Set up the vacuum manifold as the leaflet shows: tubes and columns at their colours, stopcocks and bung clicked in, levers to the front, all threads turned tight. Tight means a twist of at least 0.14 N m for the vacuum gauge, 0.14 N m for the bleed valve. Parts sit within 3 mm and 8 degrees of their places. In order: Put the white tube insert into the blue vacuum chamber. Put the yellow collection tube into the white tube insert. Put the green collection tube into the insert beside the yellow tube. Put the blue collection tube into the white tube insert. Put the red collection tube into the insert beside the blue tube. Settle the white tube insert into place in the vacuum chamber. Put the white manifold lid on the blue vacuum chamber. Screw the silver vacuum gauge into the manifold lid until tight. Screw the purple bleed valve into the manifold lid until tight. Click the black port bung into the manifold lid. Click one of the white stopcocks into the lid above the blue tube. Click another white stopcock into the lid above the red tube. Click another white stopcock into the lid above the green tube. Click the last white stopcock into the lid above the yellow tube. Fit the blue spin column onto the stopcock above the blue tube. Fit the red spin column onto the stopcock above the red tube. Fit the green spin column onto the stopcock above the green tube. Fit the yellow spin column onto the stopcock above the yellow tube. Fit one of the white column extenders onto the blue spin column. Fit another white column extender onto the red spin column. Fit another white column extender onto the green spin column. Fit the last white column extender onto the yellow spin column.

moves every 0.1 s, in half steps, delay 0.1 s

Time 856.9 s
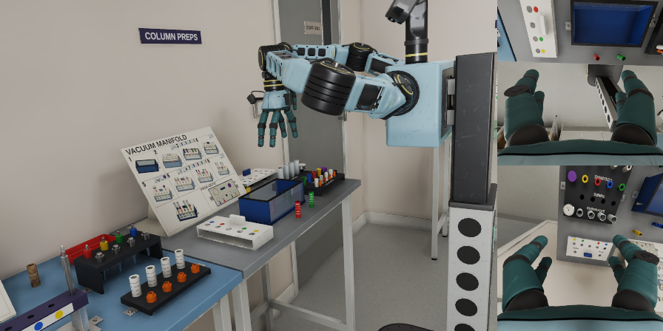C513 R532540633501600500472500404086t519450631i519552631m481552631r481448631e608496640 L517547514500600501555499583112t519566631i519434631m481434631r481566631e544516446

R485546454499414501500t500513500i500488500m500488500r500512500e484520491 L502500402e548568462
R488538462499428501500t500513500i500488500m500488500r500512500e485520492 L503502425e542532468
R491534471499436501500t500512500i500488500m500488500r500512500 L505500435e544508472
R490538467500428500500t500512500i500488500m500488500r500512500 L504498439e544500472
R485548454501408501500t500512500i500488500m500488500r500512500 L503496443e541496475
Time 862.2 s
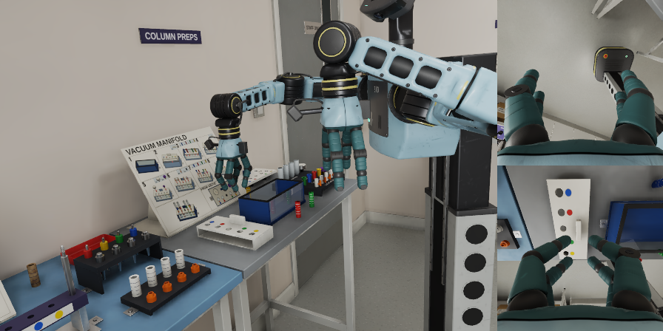C513 R484577509500600500557500582023t519480631i519520631m481520631r481480631e532517568 L540547415500600500503500600112t519566631i519434631m481434631r481566631e603526390

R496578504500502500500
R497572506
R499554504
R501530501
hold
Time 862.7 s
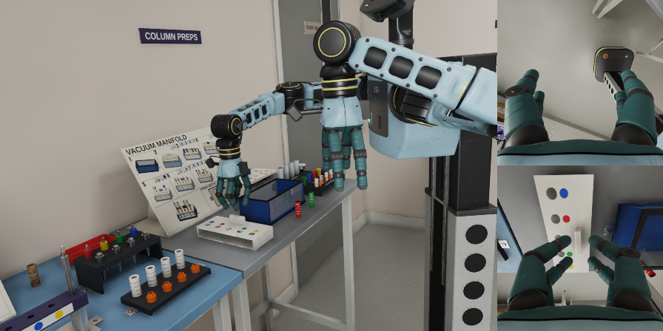C513 R483591509501600500558500581023t519480631i519520631m481520631r481480631e532524567 L539547415500600500503500600112t519566631i519434631m481434631r481566631e603526390

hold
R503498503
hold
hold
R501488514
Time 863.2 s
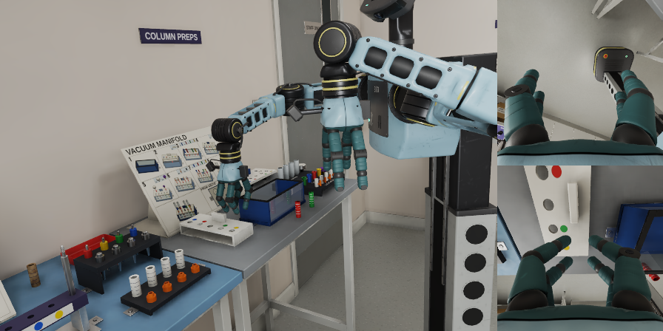C513 R483592509500600500558500581023t519480631i519520631m481520631r481480631e532524567 L539547415500600500503500600112t519566631i519434631m481434631r481566631e603526390

R499474528
R494454548500498500500
R491438564
R491432573500496500500
R491434570
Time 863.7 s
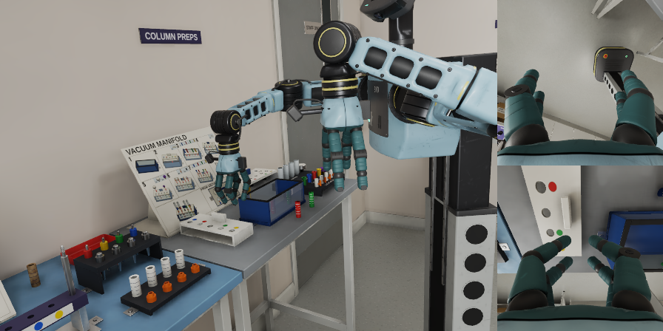C513 R481584517500600500557501582023t519480631i519520631m481520631r481480631e532519577 L539547415500600500503500600112t519566631i519434631m481434631r481566631e603526390

R493450556
R496464537501498499500
R498480520
hold
R502498504
